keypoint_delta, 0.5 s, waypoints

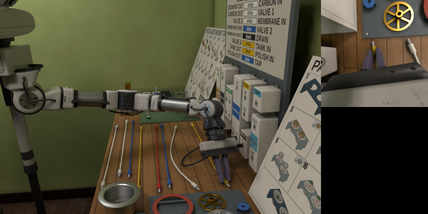R 183 489 743, 12 86 -49, -97 0 -24, 11. Base. Camera 505, -1 31 95, 100 4 0

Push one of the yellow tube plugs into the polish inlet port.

R463458488540499536570499523 B500500500
